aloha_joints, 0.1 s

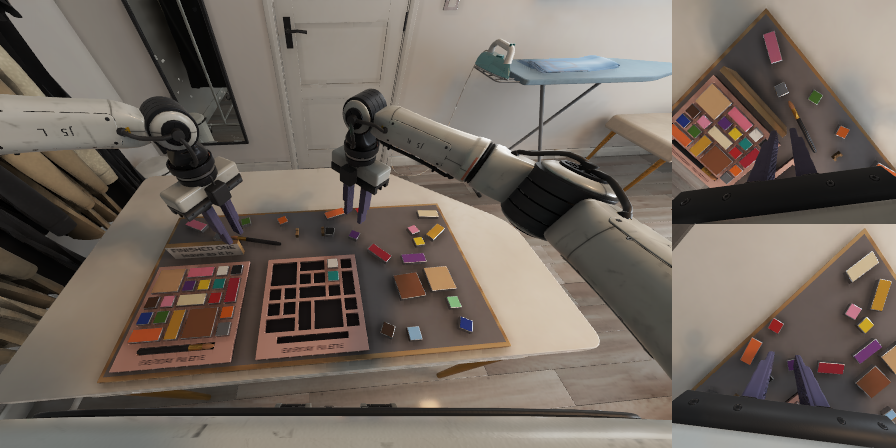R joints 78 10 -76 64 -105 96 -82, 548 -50 870, -1 0 -100, -72 -70 1, 36. L joints 110 45 -120 101 -78 73 -69, 467 244 889, -1 1 -100, 88 -48 -1, 22. Torso joints 339. Base. Head 0 50. Camera 147 0 1303, 64 0 -77, 0 -100 0
[1.926, 0.794, -2.099, 1.765, -1.369, 1.274, -1.198, 0.17, 1.365, 0.172, -1.322, 1.123, -1.836, 1.676, -1.426, 0.28, 0.339, 0.000, 0.000, 0.000, 0.001, 0.871]

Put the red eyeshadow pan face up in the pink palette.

[1.892, 0.708, -2.082, 1.672, -1.347, 1.253, -0.997, 0.17, 1.381, 0.118, -1.314, 0.907, -1.859, 1.634, -1.322, 0.28, 0.339, 0.000, 0.000, 0.000, 0.000, 0.871]
